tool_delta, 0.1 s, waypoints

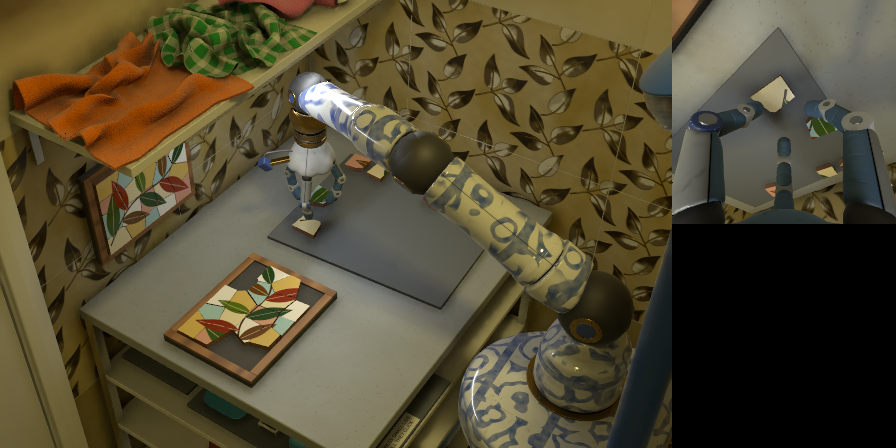R -55 1141 1411, 0 100 3, 19 -3 98, 53, tips 0 -35 146, 30 17 147, -30 17 147. Base. Camera 1206, -1 65 76, 100 1 0

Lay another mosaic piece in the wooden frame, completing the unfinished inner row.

R503535509499501503501t500500500i500500500m500500500 B500500500
